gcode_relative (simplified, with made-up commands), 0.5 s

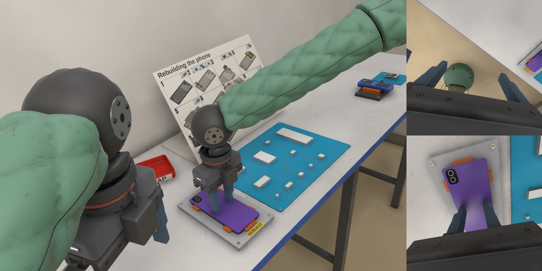R 773 -451 33, 0 0 -100, -38 -92 0, 36. L 731 -108 241, 0 0 -100, 0 -100 0, 110. Camera 516 69 569, 41 -75 -51, -91 -40 -13

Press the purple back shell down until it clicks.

T1 G91 G1 X-40.2 Y2.8 Z83.4 A0.2 B-0.1 C0.0 S75.6
T2 G91 G1 X-2.2 Y0.2 Z1.7
